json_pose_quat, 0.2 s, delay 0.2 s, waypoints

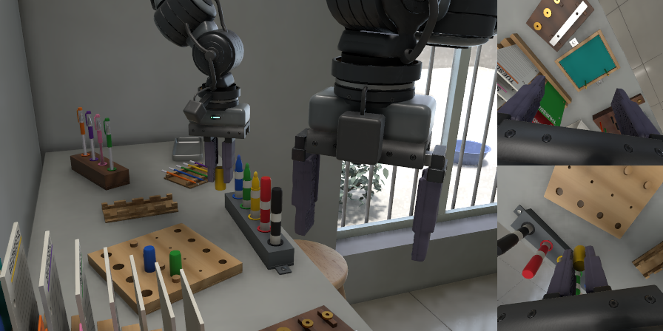R 169 -318 140, 0 0 -100, 25 -97 0, 17. L 463 -13 239, 0 0 -100, 0 100 0, 94. Base. Camera 860 63 442, -85 -40 -34, -43 90 1
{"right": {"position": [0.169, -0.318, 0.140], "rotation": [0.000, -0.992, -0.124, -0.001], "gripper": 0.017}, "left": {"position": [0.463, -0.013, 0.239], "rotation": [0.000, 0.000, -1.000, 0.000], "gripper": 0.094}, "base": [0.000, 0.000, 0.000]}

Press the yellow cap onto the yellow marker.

{"right": {"position": [0.107, -0.285, 0.161], "rotation": [0.001, -0.992, -0.123, -0.002], "gripper": 0.000}, "left": {"position": [0.463, -0.012, 0.239]}, "base": [0.000, -0.001, 0.001]}
